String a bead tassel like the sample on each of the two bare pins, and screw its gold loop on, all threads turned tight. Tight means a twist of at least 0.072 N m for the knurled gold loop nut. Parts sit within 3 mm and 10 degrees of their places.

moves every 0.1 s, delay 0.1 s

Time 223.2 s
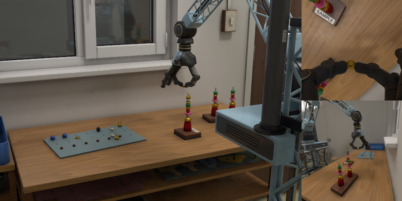C516 R545616716500600500415500553013t500479658i530600674m500515660r470603673e594481635

R549486520500495499500
R549488521500495500500
R548489521500495500500
R544491518500496500500
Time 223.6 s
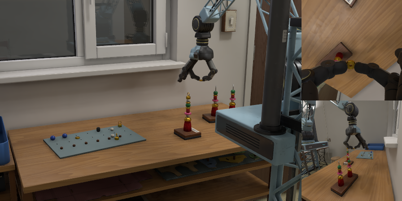C516 R567611724500600500411500547013t500479658i530600674m500515660r470603673e606479635

R537496515500496499500
R526502511500497499500
R514506507
R506505502
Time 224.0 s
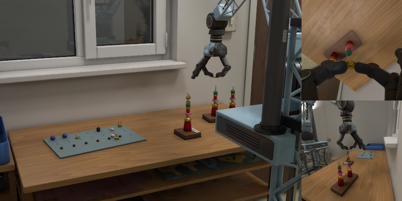C516 R583609731500600500409500541013t500479658i530600674m500515660r470603673e613480637

hold
R500500500
hold
hold
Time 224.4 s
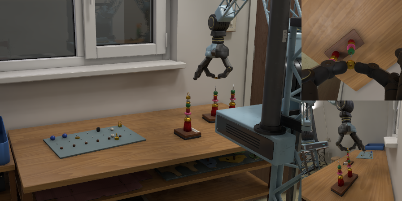C516 R585610732500600500409500541013t500479658i530600674m500515660r470603673e614481638

hold
R500506499
R500513500
R499516500
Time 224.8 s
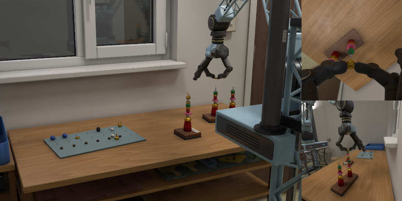C516 R585611732500600500409500541013t500479658i530600674m500515660r470603673e614481638

R499514499
R500511498
R500508500
R500506501
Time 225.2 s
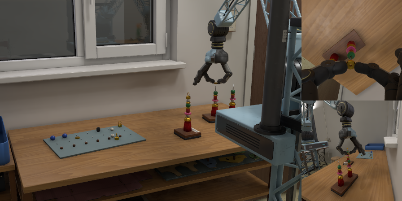C516 R584617731500600500409500541013t500479658i530600674m500515660r470603673e613483641

R500505502
R500504501
R500504500
hold
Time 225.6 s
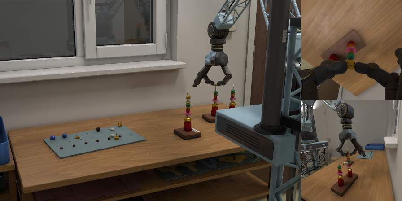C516 R584620732500600500409500541013t500479658i530600674m500515660r470603673e613484642

hold
hold
R500506499
R500512499t500502499m500496499r500499500
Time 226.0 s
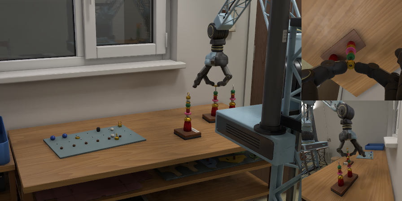C516 R584620732500600500409500541013t500479658i530600674m500515660r470603673e613485642

R500513500t500501500m500499500
R500511500t500499500m500501500r500501500
R501506500r500501500
Rt500498500m500502500
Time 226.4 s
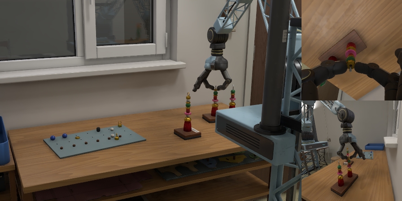C516 R584626732500600500409500541013t500479658i530600674m500515660r470604672e613487645

Rt500496500i500511494m500506500r500509494
Ri500516490m500506500r500513491
Rt500498500i500516489r500516488
Ri500514489r500513490
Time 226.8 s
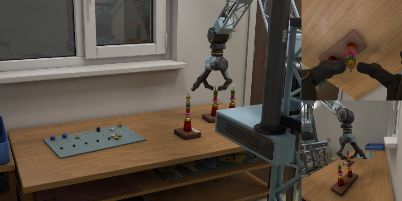C516 R585626732500600500409500541022t500476658i530611667m500521660r470613667e613487645

R500498500i500510492r500509493
R500491500r500505496
R499482500i500504497m500501500
R499475499t500497500m500504500
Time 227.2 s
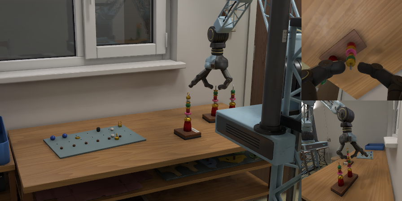C516 R585623732500600500409500541024t500475658i530623658m500522660r470624657e613486644

R496473498500501500500r500501499
R487478494500504500500t500497500
R477485490500506500500r500502498
R465495485500508500500
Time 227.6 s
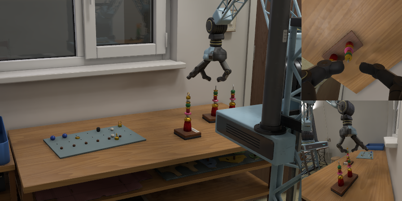C516 R581613730500600500411500545030t500473658i530625657m500526660r470623659e612481639

R456502481500510500500
R452507478499511500500
R451509478499511500500r500503497
R451510478500511500500
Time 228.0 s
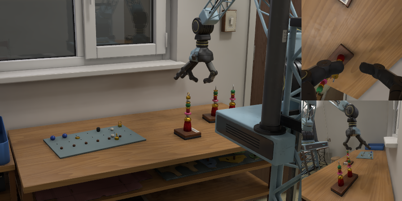C516 R561614722500600500418500558030t500472658i530625657m500526660r470623659e602480635

R451511478500511500500
R451511478500511500500
R451511478500511500500
R451510478500511500500
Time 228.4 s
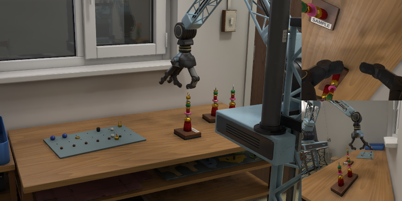C516 R540619712500600500430500571031t500472658i530625657m500526660r470622659e590481633

R451510478500511501500
R451510478500511501500
R451510478500511500500
R451510479500511500500
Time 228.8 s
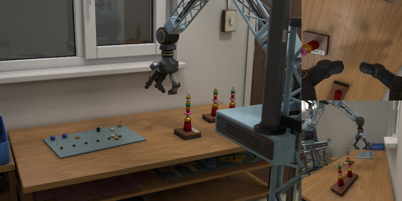C516 R518623703500600500443500582031t500472658i530625657m500526660r470622659e576484631

R451511478500510500500
R452510479500510500500
R452510478500511501500
R451510478501511501500e472514492
